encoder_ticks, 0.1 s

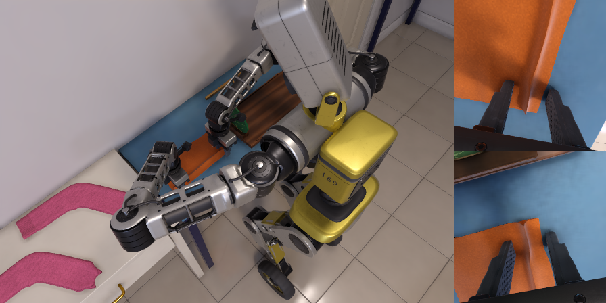R joints 83 -6 -104 89 -97 77 8, 329 108 794, 0 0 -100, -100 2 0, 36. L joints 98 74 -123 122 78 -68 -41, 335 313 794, 0 0 -100, -100 2 0, 38. Torso joints 359. Base. Camera -205 489 1796, 43 -32 -84, -69 -72 -8
2990,1980,864,3059,940,2920,2139,36,3163,2886,649,3438,2931,1278,1583,38,359,0,0,2048

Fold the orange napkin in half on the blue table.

2987,1980,865,3043,946,2919,2122,29,3161,2879,652,3429,2935,1280,1579,30,359,0,0,2048
